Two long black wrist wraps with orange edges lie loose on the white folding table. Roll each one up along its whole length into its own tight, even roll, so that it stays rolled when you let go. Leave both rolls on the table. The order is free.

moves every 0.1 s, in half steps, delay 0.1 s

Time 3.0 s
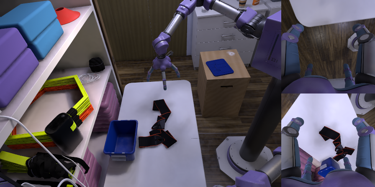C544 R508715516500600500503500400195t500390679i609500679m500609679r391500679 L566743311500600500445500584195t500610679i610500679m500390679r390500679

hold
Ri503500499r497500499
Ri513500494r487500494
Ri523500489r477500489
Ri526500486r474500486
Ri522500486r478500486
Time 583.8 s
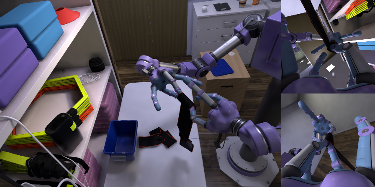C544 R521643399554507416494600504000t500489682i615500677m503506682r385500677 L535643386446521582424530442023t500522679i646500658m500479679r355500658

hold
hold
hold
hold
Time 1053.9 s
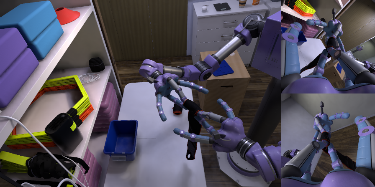C544 R525648389554514417492599511000t500489682i616500677m502508683r384500677 L537648372446514583492401512000t500509683i615500677m503490684r384500677

hold
hold
hold
hold
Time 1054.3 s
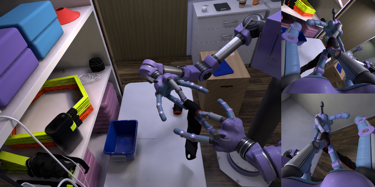C544 R525648389554514417492599511000t500489682i616500677m502508683r384500677 L537648372446514583492401512000t500509683i615500677m503490684r384500677

hold
hold
hold
hold
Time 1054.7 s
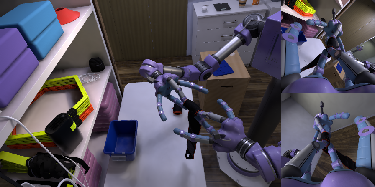C544 R525648389554514417492599511000t500489682i616500677m502508683r384500677 L537648372446514583492401512000t500509683i615500677m503490684r384500677

hold
hold
hold
hold
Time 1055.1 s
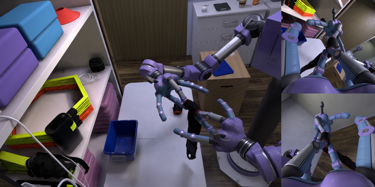C544 R525648389554514417492599511000t500489682i616500677m502508683r384500677 L537648372446514583492401512000t500509683i615500677m503490684r384500677

hold
hold
hold
hold
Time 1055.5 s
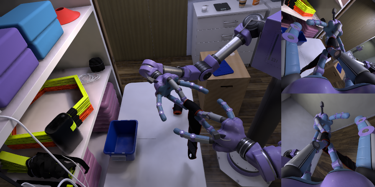C544 R525648389554514417492599511000t500489682i616500677m502508683r384500677 L537648372446514583492401512000t500509683i615500677m503490684r384500677

hold
hold
hold
hold
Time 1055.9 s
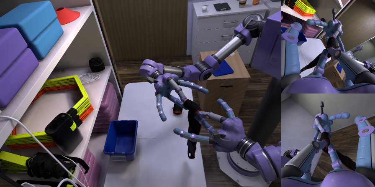C544 R525648389554514417492599511000t500489682i616500677m502508683r384500677 L537648372446514583492401512000t500509683i615500677m503490684r384500677

hold
hold
hold
hold
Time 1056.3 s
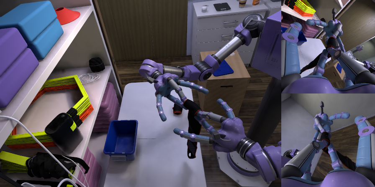C544 R525648389554514417492599511000t500489682i616500677m502508683r384500677 L537648372446514583492401512000t500509683i615500677m503490684r384500677

hold
hold
hold
hold
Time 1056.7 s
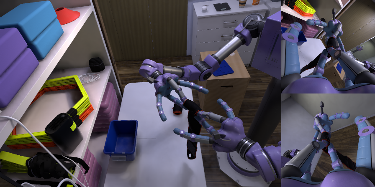C544 R525648389554514417492599511000t500489682i616500677m502508683r384500677 L537648372446514583492401512000t500509683i615500677m503490684r384500677

hold
hold
hold
hold
hold
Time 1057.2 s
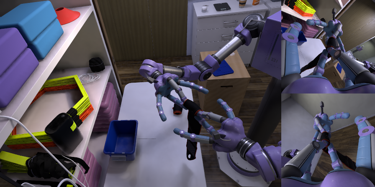C544 R525648389554514417492599511000t500489682i616500677m502508683r384500677 L537648372446514583492401512000t500509683i615500677m503490684r384500677

hold
hold
hold
hold
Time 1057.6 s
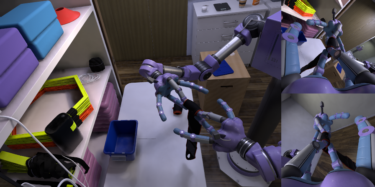C544 R525648389554514417492599511000t500489682i616500677m502508683r384500677 L537648372446514583492401512000t500509683i615500677m503490684r384500677

hold
hold
hold
hold
hold
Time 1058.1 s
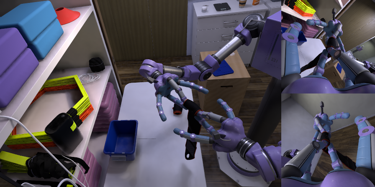C544 R525648389554514417492599511000t500489682i616500677m502508683r384500677 L537648372446514583492401512000t500509683i615500677m503490684r384500677

hold
hold
hold
hold
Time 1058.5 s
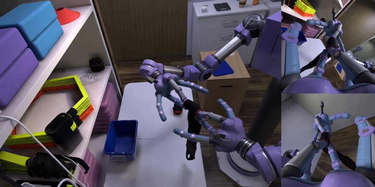C544 R525648389554514417492599511000t500489682i616500677m502508683r384500677 L537648372446514583492401512000t500509683i615500677m503490684r384500677

R498502500t500513493i501500499m498484492r499500500
R498504502t500505495i512500494m498493495r489500495
Rt500494497i517500491m498509499r480500488
R500502500498500502500t500491497i523500486m498507494r478500485
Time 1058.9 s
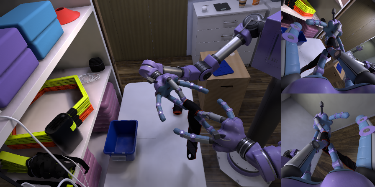C544 R525649389554514417492599511001t500489681i622500674m502509683r378500674 L537648372446514583492401512000t500509683i615500677m503490684r384500677

R498500498487496519500t500488499i516500489m498519499r481500487
R494500494475494538500i514500489m500512498r489500492
R489496493462490557500t500494500m500507500r494500495
R487494491455488570500
